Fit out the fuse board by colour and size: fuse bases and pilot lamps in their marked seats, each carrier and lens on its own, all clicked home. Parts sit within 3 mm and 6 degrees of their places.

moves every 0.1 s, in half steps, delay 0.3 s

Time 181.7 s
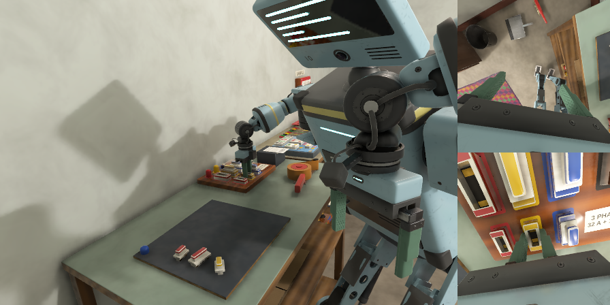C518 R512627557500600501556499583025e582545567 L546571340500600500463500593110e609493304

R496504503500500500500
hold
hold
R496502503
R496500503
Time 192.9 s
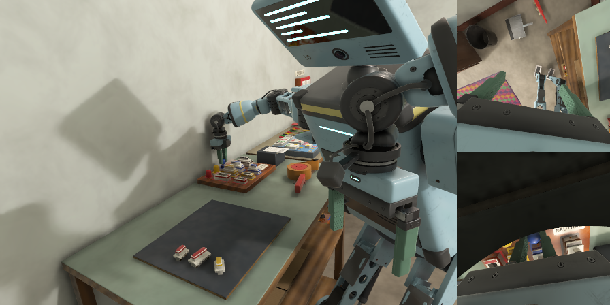C518 R484622594500600500559500581025e553547567 L545571340500600500463500593110e609492304

R500512498
R500516500
R502512500
hold
R500504500
R500504500498500498500
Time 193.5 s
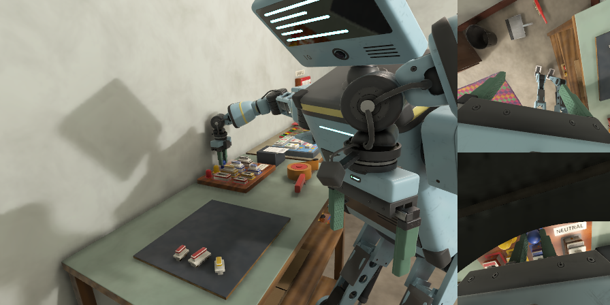C518 R484624594500600500560500580025e552547567 L545571340500600500463500593110e609492304

hold
hold
R500514500
R500524500
R500530500
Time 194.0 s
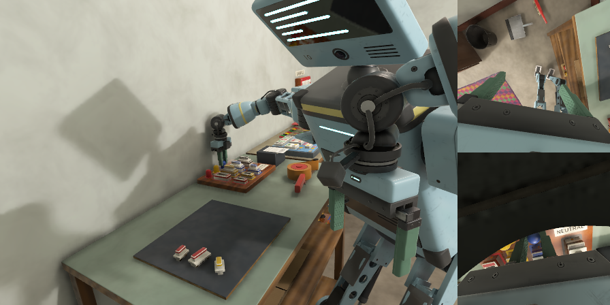C518 R484624594500600500560500580025e552548567 L545571340500600500463500593110e609492304

R500534502
R500534500
R500528500
R500514500
R500500500
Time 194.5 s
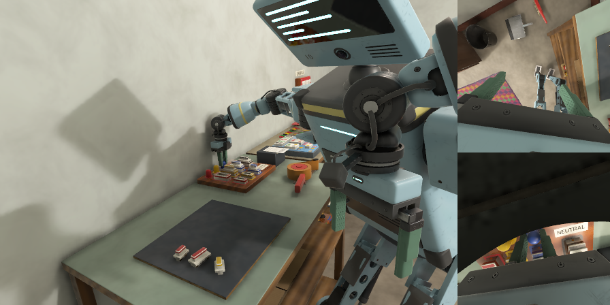C518 R484625594499600500560500580025e551548567 L546571340500600500463500593110e609492304

R500494500
R500492500
hold
hold
R500492500500500500510
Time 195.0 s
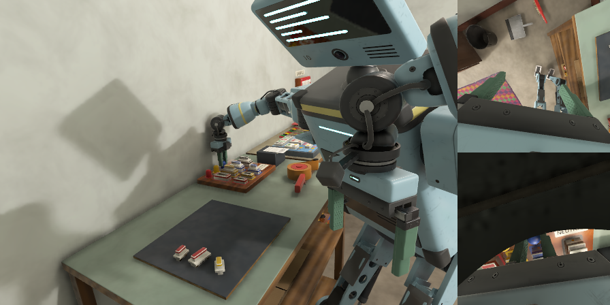C518 R484625594500600500560500580025e552547567 L545571341500600500463500593110e609492304

hold
hold
hold
R500496500
R500474500
R499450494500498500492
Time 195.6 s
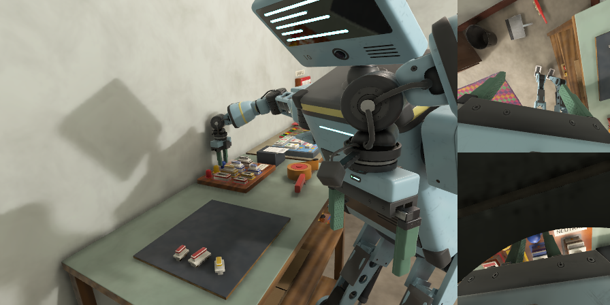C518 R484624594500600500560500580035e552547567 L545571340500600500463500593110e609492304

R497444464500494500500
R495452432500488500500e527500503
R493470408500482500500
R493484396500476500500
R491494388500474498500
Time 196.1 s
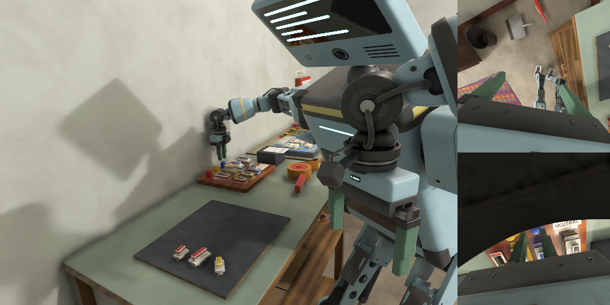C518 R483615591500600500559500581027e555546567 L545571341500600500463500593110e609492304

R491498386500474498500
R491500386498474500500e486506499
R491500388498474500500
R492500390498474500500
R491502388500474498500
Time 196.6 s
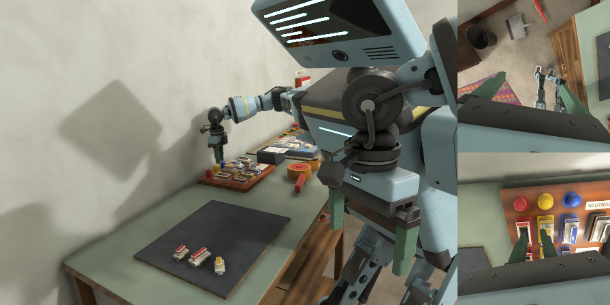C518 R481611564500600501540499592027e557545568 L545571341500600500463500593110e609493304

R491500388500474498500
R491500388498474500500
R491502388498472500500
R491500388498472500500
R491500388500474500500
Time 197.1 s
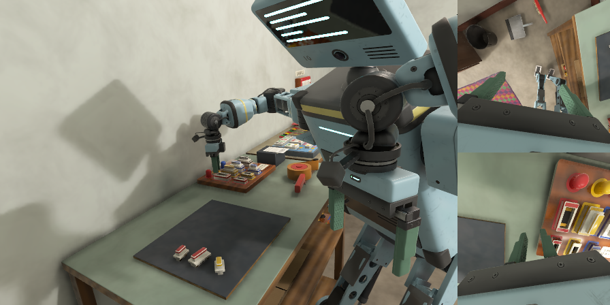C518 R478611531500600500515500599027e544546565 L545571340500600500463500593110e609493304

R491500388500474500500
R491500388500474500500
R491500388498474498500
R492500390498474498500e418504442
R492500390500474500500
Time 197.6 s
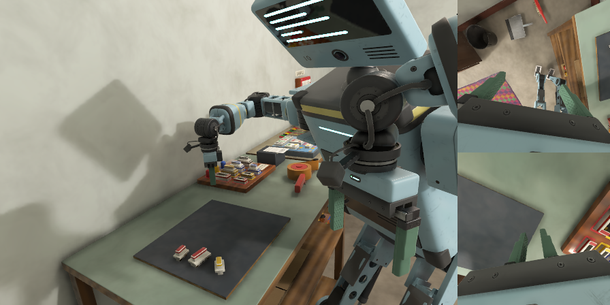C518 R475611504500600500492500600027e528548559 L545571341500600500463500593110e609493304

R489498388500474502500
R491500388500472500500
R492502390500474500500
R491500388498474500500
R491500388498474500500
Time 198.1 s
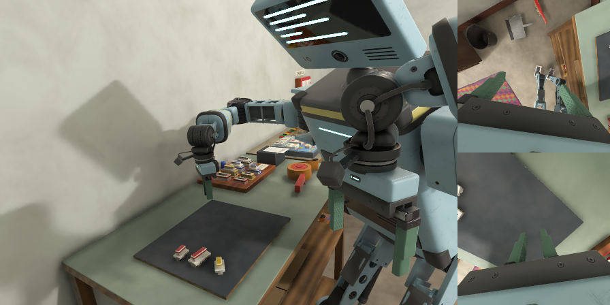C518 R473611473500600500468500595027e506550542 L545571341500600500463500593110e609493304

R491500388498474500500e451500401
R491502388500474500500
R492504390500474500500
R493510398498472500500
R494516414498474502500
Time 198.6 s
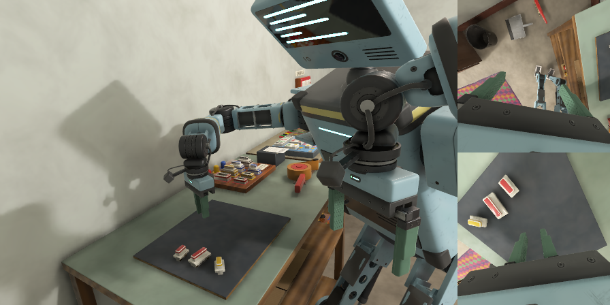C518 R470611443500600500446500584027e490552518 L545571341500600500463500593110e609493304

R496530448500480502500
R499544482500486500500
R498542500498492500500
R500530502
R500514500
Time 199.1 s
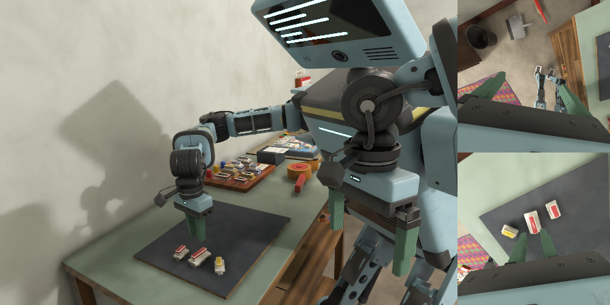C518 R468615419500600501428500569027e484555494 L545571340500600500463500593110e609493304

R500504500
hold
hold
hold
R498510500
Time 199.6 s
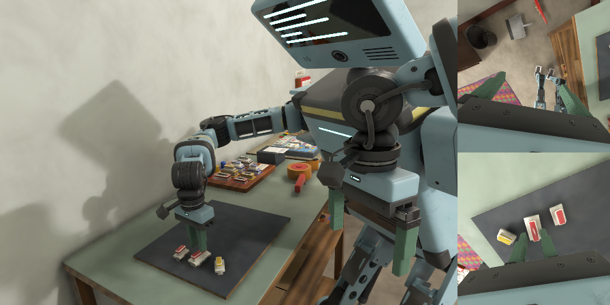C518 R468621419500600500426500567027e484558494 L545571341500600500463500593110e609493304

R498520500
R498524500
R500522500
R500518500
R500512500
hold
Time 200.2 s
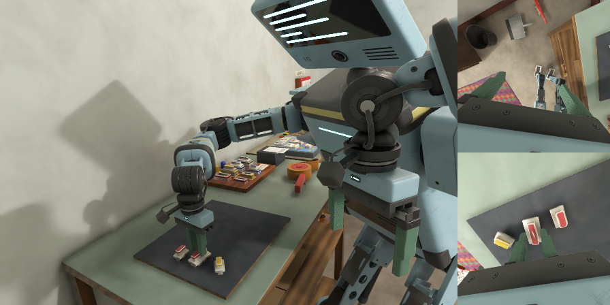C518 R468625420500600500426500567027e484560494 L545571341500600500463500593110e609493304

hold
R500500500500500500473
hold
hold
hold
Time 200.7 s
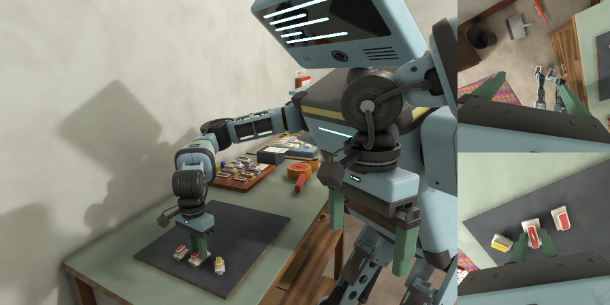C518 R468627420500600500426500567023e484561494 L545571341500600500463500593110e609493304

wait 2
R500472500
R500444502
R501422516
R505422536e501456538
R505434568500506500500e510460567
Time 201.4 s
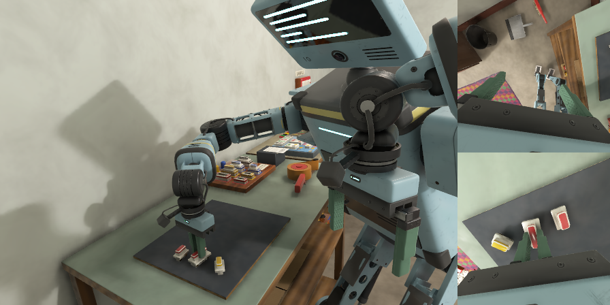C518 R468623420500600500426500567014e484558494 L545571340500600500463500593110e609493304

R508456596502516500500
R510476610500524498500
R513490614500532498500
R511494614500534500500
R511498614502534500500
